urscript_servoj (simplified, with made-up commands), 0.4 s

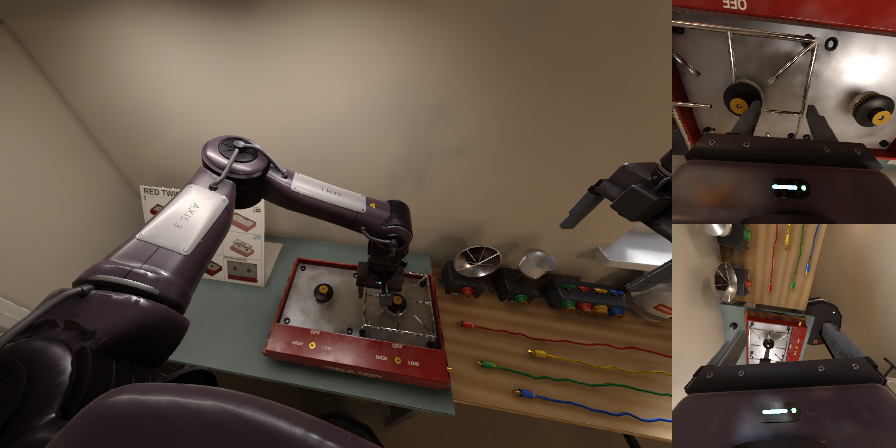R joints 155 31 -146 96 -74 49 -162, 489 -273 416, 0 0 -100, -90 -44 0, 110. L joints 95 16 -114 93 -67 3 -1, 462 42 104, 0 0 -100, -22 98 0, 66. Torso joints 781. Base. Camera 133 28 695, 66 26 -70, 36 -93 0
right: servoj([2.7009, 0.5475, -2.5555, 1.6752, -1.2937, 0.8615, -2.8196])
right: rq_move(0)
left: servoj([1.6557, 0.2830, -1.9868, 1.6154, -1.1725, 0.0600, -0.0232])
left: rq_move(103)
set_torso([0.781])
set_base([0.000, 0.000, 0.0000])

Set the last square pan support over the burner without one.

right: servoj([2.7018, 0.5468, -2.5543, 1.6763, -1.2942, 0.8618, -2.8181])
left: servoj([1.7257, 0.3942, -1.9538, 1.7448, -1.2263, 0.0822, -0.0135])
left: rq_move(94)
set_base([0.000, 0.000, -0.0004])
